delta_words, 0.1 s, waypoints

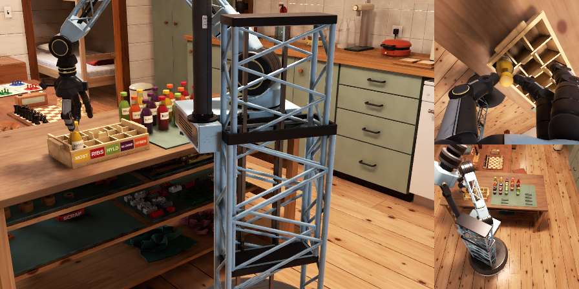R -512 502 1703, 0 100 8, 7 -8 99, 27, tips 0 -27 175, 30 95 176, 0 23 177, -30 94 176. Base. Camera 1464, 0 33 95, 100 0 0

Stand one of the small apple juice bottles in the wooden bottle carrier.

R right 10 up 30 away 20 open 25t500485501i500517491m500515501r500520489 B500500499
